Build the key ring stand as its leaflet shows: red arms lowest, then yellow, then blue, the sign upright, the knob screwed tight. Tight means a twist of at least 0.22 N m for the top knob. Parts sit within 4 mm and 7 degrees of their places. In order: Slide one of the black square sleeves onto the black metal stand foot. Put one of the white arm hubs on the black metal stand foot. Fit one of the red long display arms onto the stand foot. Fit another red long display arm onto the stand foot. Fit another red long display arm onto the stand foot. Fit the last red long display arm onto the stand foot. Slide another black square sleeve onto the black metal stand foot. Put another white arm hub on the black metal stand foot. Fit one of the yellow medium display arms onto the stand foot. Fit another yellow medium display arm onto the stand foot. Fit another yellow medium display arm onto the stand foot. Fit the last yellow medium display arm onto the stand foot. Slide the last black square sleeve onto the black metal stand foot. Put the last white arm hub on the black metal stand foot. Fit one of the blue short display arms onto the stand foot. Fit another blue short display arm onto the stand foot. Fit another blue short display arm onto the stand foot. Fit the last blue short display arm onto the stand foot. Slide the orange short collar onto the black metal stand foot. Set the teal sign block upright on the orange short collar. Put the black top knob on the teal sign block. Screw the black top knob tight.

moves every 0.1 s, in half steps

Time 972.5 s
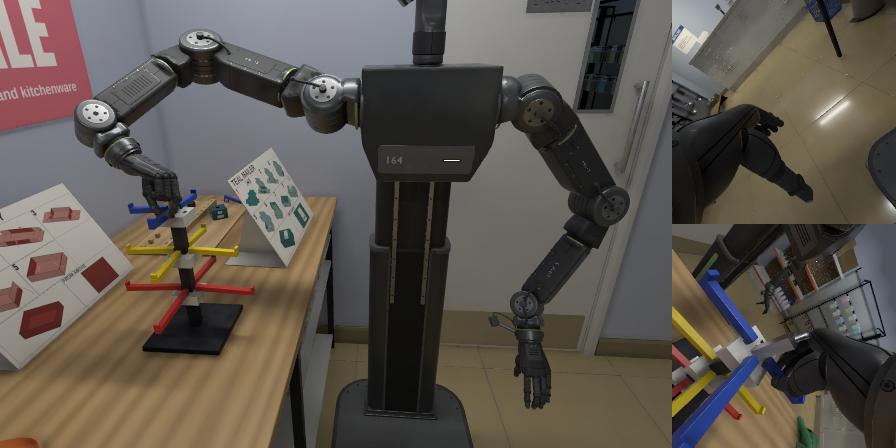C524 R418573428509595472600491501007t513530604i518550606m503549606r492534555l482533550e427504495 L613694435500600500509500600081t513510603i518411604m503410605r489410602l476412586e652585468

hold
hold
Rt500505499i500499500m500499500
Rt501500500i500500501m500499500
Rt500499500i500501500m500501500
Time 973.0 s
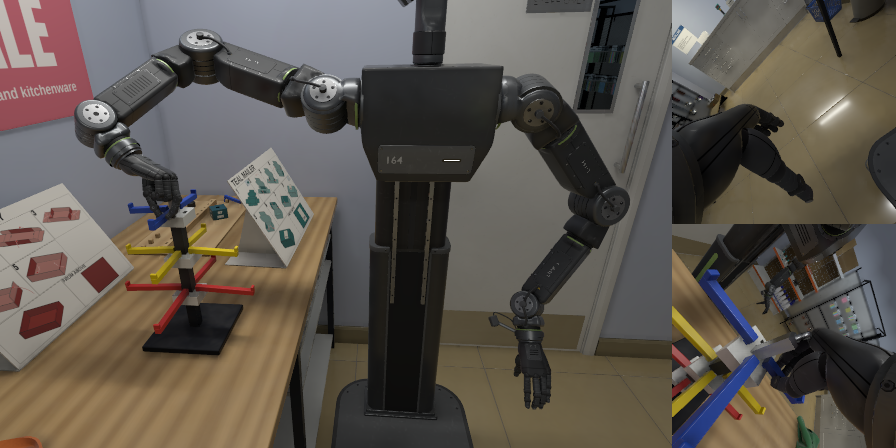C524 R418573428509595472600491501009t513529604i518552607m503550607r492534555l482533550e427504495 L613694435500600500509500600081t513510603i518411604m503410605r489410602l476412586e652585468

Rt500498499i500501499m500501499
Rt500498499i500502499m500502499
R502496502t500497500i499503500m500503500
R500480506t500494501i500506500m500507500e506486504
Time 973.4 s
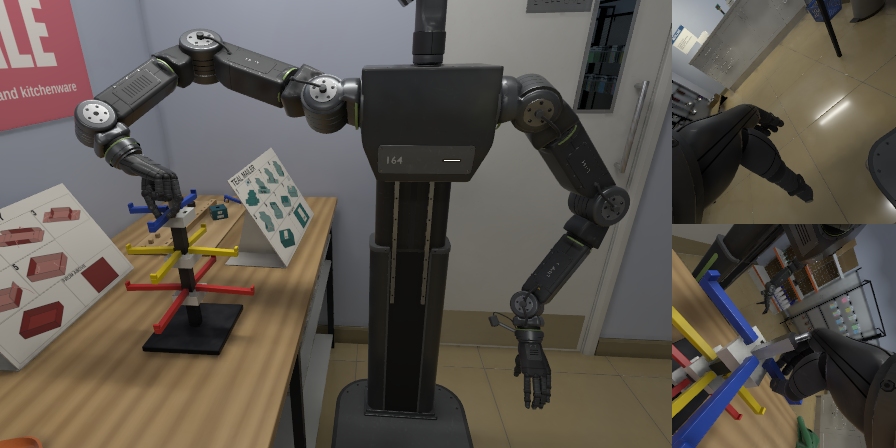C524 R418572429509595472600491501015t513526604i517554606m503553606r492534555l482533550e427504495 L613694435500600500509500600081t513510603i518411604m503410605r489410602l476412586e652585468

R498462510i501504500m501506500e512474506
R498454512498504502500i502503499m501504499e516468512
R498454514496508504500m501501499
R500452512494514510500i501500500m501500499
